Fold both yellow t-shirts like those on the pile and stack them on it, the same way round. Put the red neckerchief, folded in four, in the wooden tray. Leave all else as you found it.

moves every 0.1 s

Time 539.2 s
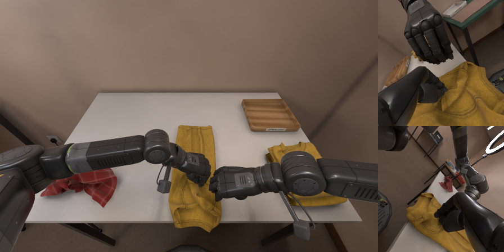C546 R525619293475595516403475496000t514551618i524549625m503547624r488551622l472553609e632562265 L512632309507600497400507493000t513452622i522450625m503454625r488453621l472451609e409584294 E500542

Rt497493502
Ri502503501
R500499500t496493501 L498498499
R503497503499502499500 L498497499500500499500
R506496508498504499500t496492501 L498495499500499498500
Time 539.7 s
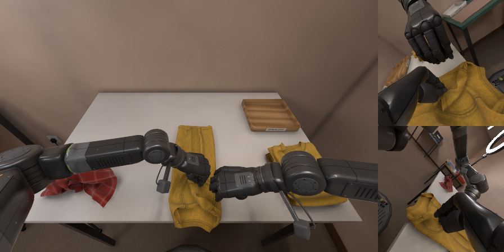C546 R526618293476596516403476497000t514551617i525549625m503547624r488551622l472553609e632562264 L512631309508600497401507493000t513451622i522451625m503454625r488453621l472451609e408583294 E500542

R508494513498506499500i501503501 L497493499500499498500
R510493517497508498500 L496491499501499497500
R512492520497510498500 L495489498501500496500
R512492522496511498500 L494490497500500496500
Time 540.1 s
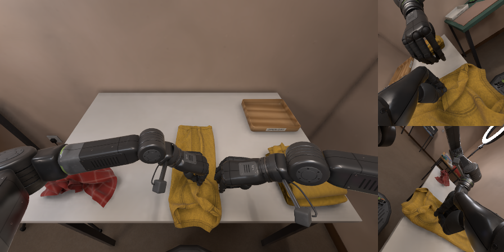C546 R529616299479597515403478507000t514549616i526552626m503547624r488551622l472553609e633560263 L511629309511599497401511492000t513451622i522451625m503454625r488453621l472451609e405583292 E500542

R512492524496511498500 L493492497500499496500
R511493526496511497500 L492494497500499496500
R509494526496510497500t495495503 L492496497501499495500t502506502i499499500m501496501r500496500l500496500
R508494526496510498500 L491498497501499495500
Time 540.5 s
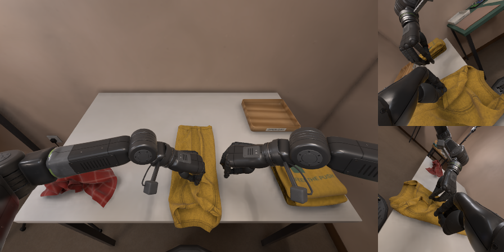C546 R535614310485598511405482524000t514548616i526552626m503547624r488551622l472553609e633558264 L508626308518598498402517491000t513452623i522450626m503454625r488453621l472451609e401583289 E500542

R508494527496511498500 L490500496501499495500t501506501i500499500m501496501
R509494529496511498500t495495502i499499500e495494510 L488499496500499494500t501493497i500507498m500500499
R507494529497510498500m500502501e494493512 L488499495500499494500t501492496i500508497
R506495530497510498500t495495502 L488499495501498494500t501498498i500505498m499499500
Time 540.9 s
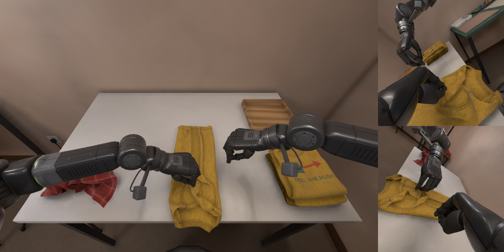C546 R539612322488599508409486539000t514549617i526552626m503547624r488551622l472553609e631556268 L504626307525597499404525490000t514453622i523448626m503452624r488449621l472447609e395584283 E500542

R504497528497510498500 L488500495501498494500t500502500i499502499m500498501
R502497527497511499500 L489500496501499494500m500498501
R501498525497511499500 L490502496500499494500
R500499525497511500500 L491504497500499495500t500501500i500502500
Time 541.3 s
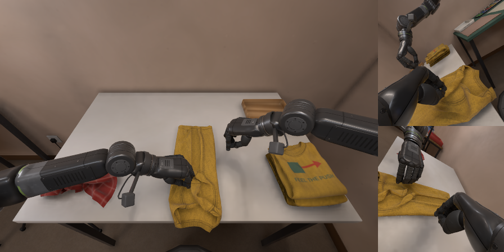C546 R540611333491599504416490553000t514549617i525552626m503547625r488551622l472553609e628556274 L501626305533594501406533488000t514454622i522447626m503452624r488449621l472447609e389584277 E500542

R500499524496512500500 L492506497500499495500m499498501
R499499522496511500500 L492506497501500495500
R499498519497510500500 L493507497501500495500
R500499515498508500500i499499499m500502500 L494506498501499496500
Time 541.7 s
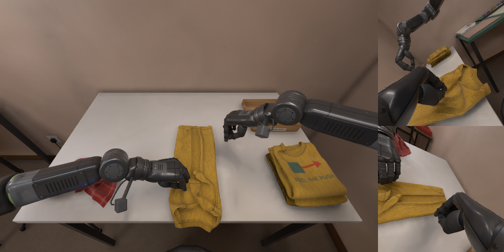C546 R540611342491600500425493565000t514549617i525552626m503547625r488551622l472553609e624556279 L498629304540592502409540488000t514455622i523448626m503450625r488449621l472447609e386585271 E500542

R500499511499506500500e494497507 L496505498500499497500
R500499507499504500500e496495505 L498503498
Ri500499500e498498502 L499501499500500499500
R500500499500501499500
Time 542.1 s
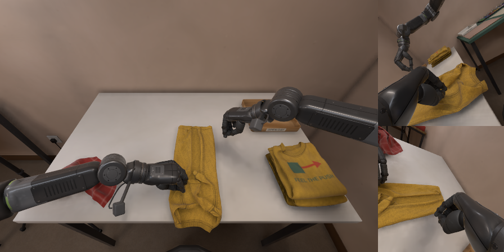C546 R540611346491600498429495570000t514549617i525552626m504548624r488551622l472553609e622555281 L497631304542591502410542487000t514456622i523448626m503450625r488449621l472447609e385587269 E500542

Rt494485504i500500501m500502502 Lm501500500
R500499499t494486503
Rt494486503i499500500m500503501
Rt495490502i499500500
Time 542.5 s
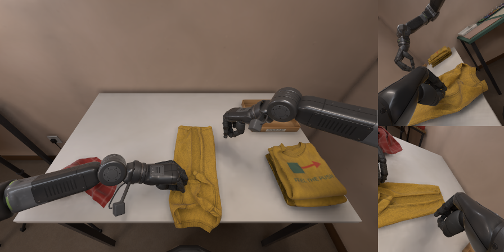C546 R540612346492600499429495570000t510538620i524551626m504550626r488551622l472553609e622555281 L497631304542591502410542487000t514456622i523448626m503450625r488449621l472447609e385587269 E500542

R500499500t500494502i499509502m500510500r500510500l501507500 L500497499t501501500i500501500m500499500r500499501l500499500
R499500502500502500500t502491502i500514502m500512500r500516500l500515500 L499491501500499502500t500510501i500492501m499491501r499491501l499492501
R498501506499505501500t503488502i499519501m500516500r500519500l499515501 L498484504500497505500t500521501i501482501m499485501r500482501l499484501
R497502510498508501500t503487501i500519499m500517500l499516500 L498477507499496508500t500525501i501477501m500477501r500479500l500480500
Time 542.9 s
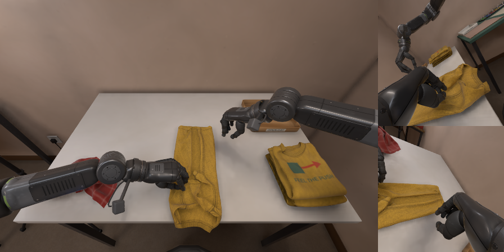C546 R540612347491600499431495573019t511528622i523561628m504562625r488565622l473565609e622555282 L496628305540592503409540485007t514464623i523442628m503442626r487441622l471440610e385585270 E500542

R497502513498509500500t502491501i499508498r500510500l500511500 L496475511498494509500t500518501i500482500m501484500l501486499
R496502514499509500500i499507498l501508500 L494476518497491508500i499490498m501490499r500492499l501492499
R497502514499508501500t501498501 L492480524496488508500t501502500l501495499
R497502513499507501500t501500501l500501500 L490484529495486507500t501500500
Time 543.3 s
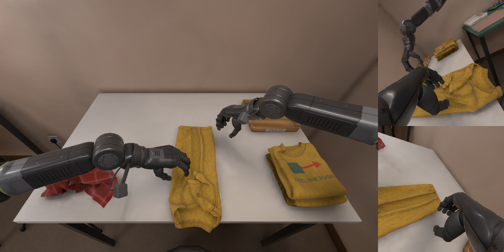C546 R538613353490599497441496580040t513519623i522573626m503574625r487575622l473577609e618556286 L494619312528596503408528473042t514482624i522425626m504426625r487426622l472425609e386579275 E500542

R497502513499507501500 L489486534494486506500i499500500e505487514
R497502512498507501500t501501501i499500500e492499508 L489488537494486506500
R497502511498507501500i499500500 L490490539495486506500t500499501i499501500
R497501511499508501500t502500501 L493492539496486506500
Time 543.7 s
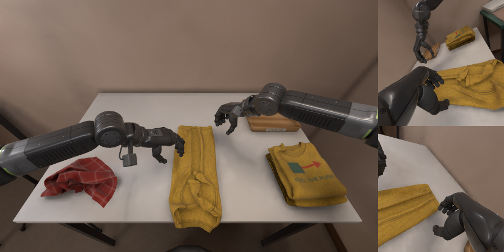C546 R537614357488599495448498585040t514519624i522574626m503574625r487575622l473577609e615556289 L489615324521598499412518455042t515482624i521425626m504425625r487425621l473423609e389574281 E500542

R496502510499507501500t501500500 L496496536495486506500
R496502510499506502500 L499498533495485504500
R496502510499506502500 L500499532496484501500
R496503509499506501500 L501500532497484500500
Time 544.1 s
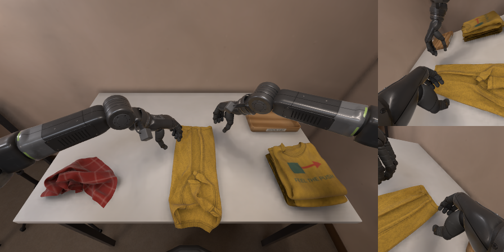C546 R535616362485599495457498590040t515519624i521574626m503574625r487575622l473577609e612557291 L488614341515599496424509435040t515481625i521425626m504425625r487425621l473423609e395573287 E500542

R494503508500506501500 L502501531497484500500
R493504509500506501500 L504502531497484500500
R493504509499506501500 L504503530496484500500
R493504509499505501500 L505504529496484500500
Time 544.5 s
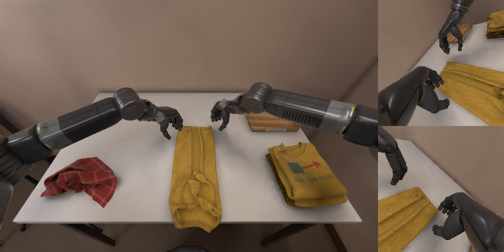C546 R533617366484599495464499593040t515519624i521574626m503574625r487575622l473577609e608558294 L489615352516598494439505421040t515481625i521425626m504425625r487425621l473423609e402574293 E500542

R493504509499505501500 L505505529497484500500e520498514
R493506510500505501500 L506505528497485500500
R493508510500505501500 L506507528498487500500
R492513510500505501500 L507514527499489500500
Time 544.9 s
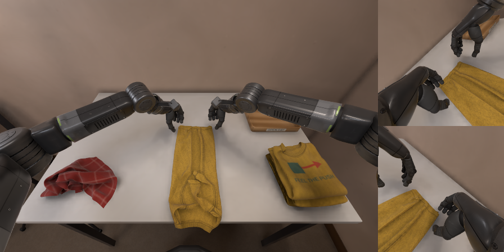C546 R530620371482598495472500596040t515519624i521574626m503574625r487575622l473577609e604560297 L491618365518598492459500409040t515481625i521425626m504425625r487425621l473423609e410574298 E500542

R492516511500504501500e486507508 L508520525500491500500
R492518510500503501500 L509523522500493499500
R493516509500502501500 L508522518500495499500
R495513506500502501500 L506517513501496500500
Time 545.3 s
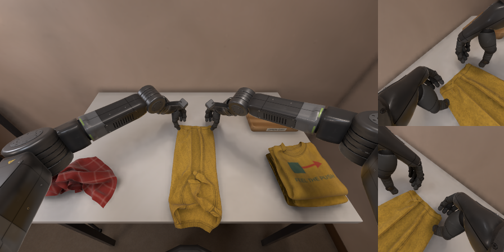C547 R527627375480598495476500597040t515519624i521574626m503574625r487575622l473577609e598563299 L495626375520598493468499405040t515481625i521425626m504425625r487425621l473423609e420577301 E500542

R496508503 L504511508501497500500
L502505503
R499500499
R500499499
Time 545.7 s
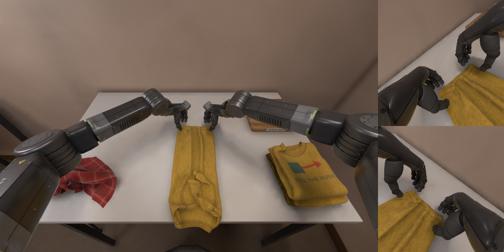C547 R526630376479598495477500597040t515519624i521574626m503574625r487575622l473577609e597565300 L496630377520598494471500404040t515481625i521425626m504425625r487425621l473423609e422579301 E500542

hold
L499499499
hold
hold
L499498499
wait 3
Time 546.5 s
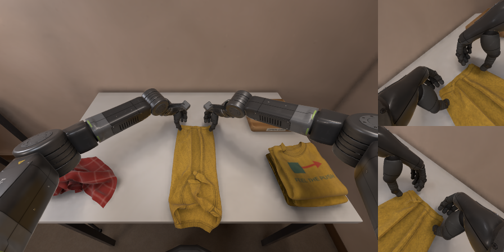C547 R526630376479598495477500597040t515519624i521574626m503574625r487575622l473577609e597565300 L496630377520598494471500404040t515481625i521425626m504425625r487425621l473423609e422579301 E500542

R500502500 L500502499
R500506500 L501506500
R499508500 L501509500
R500508501 L501508500
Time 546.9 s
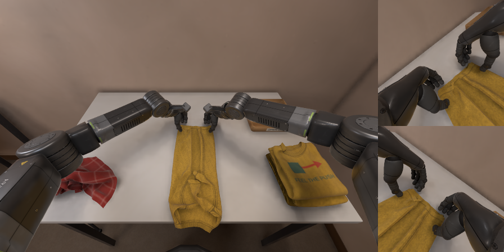C547 R526632376479598495477500597040t515519624i521574626m503574625r487575622l473577609e596566300 L496632378520598494471500404040t515481625i521425626m504425625r487425621l473423609e423580301 E500542

R500507501 L500508500
R500508501 L500508501
R500508500 L500508501
R500508500 L500507500
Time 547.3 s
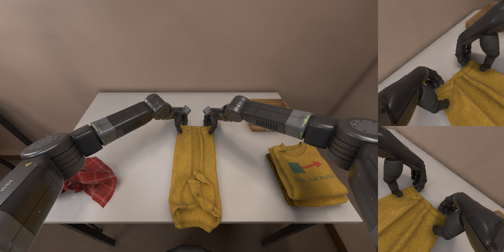C547 R526636377479598495477500597040t515519624i521574626m503574625r487575622l473577609e595568300 L496636378520598494471500404040t515481625i521425626m504425625r487425621l473423609e424582301 E500542

L500504500
hold
L500499499
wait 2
Lt500500499
Rt500503500i500496500m501497500r500497500l500498500 Lt500496500i500504500m500503500r500503500l500504500
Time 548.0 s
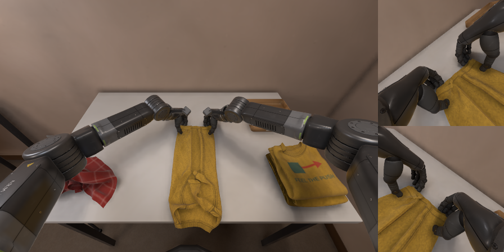C547 R526637377479598495477500597040t515519624i521574626m504574625r487575622l473577609e595569300 L496637378520598494471500404041t515481624i521426626m504425625r487425621l473423609e425582301 E500542

Rt500505500i500494500m501495500r500494500l500496500 Lt500494500i500507500m500505500r500505500l500506500
Ri500494500m500495500l500495500 Lt500495500m500505500
Rt500505500i500494500m500495500r500494500l500495500 Lt500495500i500507500m500505500r500505500l500505500
Rt500504500i500494500m500495500r500494500l500495500 Lt500495500i500507500m500505500r500505500l500505500
